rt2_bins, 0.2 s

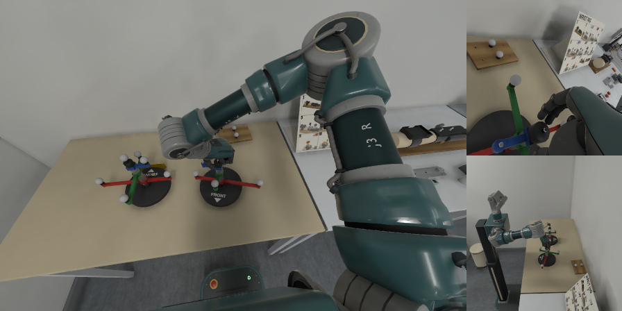R 450 -6 186, 0 0 -100, 51 -86 0, 37, tips 15 21 124, 23 73 125, 6 73 125, -10 40 66, -21 39 60. Base. Head -8 52. Camera 128 -12 632, 61 -9 -79, -14 -99 0

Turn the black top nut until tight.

0 128 128 128 128 129 210 155 128 128 128 128 128 128 128 128 128 128 128 128 128 128 128 128 128 128 128 128
